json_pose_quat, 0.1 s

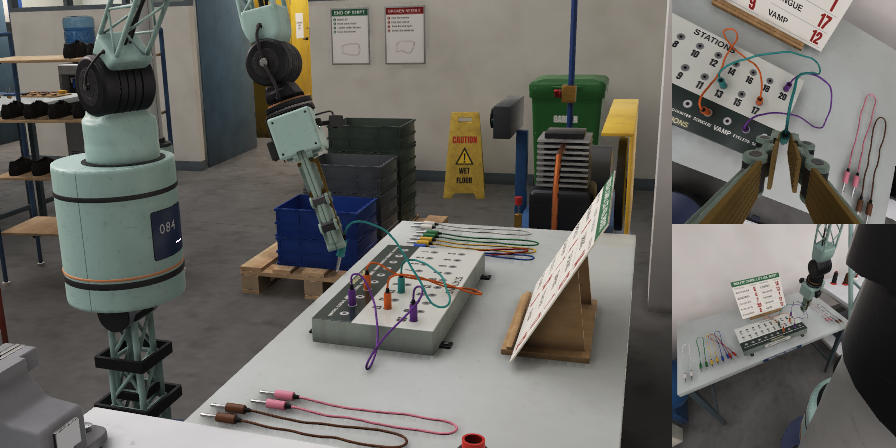R 660 -255 209, 34 -8 -94, 26 -95 18, 14. Base. Camera 1191 -1620 633, -35 90 -26, 94 35 -4
{"arm": {"position": [0.660, -0.255, 0.209], "rotation": [0.068, 0.973, 0.146, 0.166], "gripper": 0.014}, "base": [0.000, 0.000, 0.000]}

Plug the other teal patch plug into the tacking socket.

{"arm": {"position": [0.655, -0.237, 0.172], "rotation": [0.020, 0.967, 0.110, 0.228], "gripper": 0.000}}
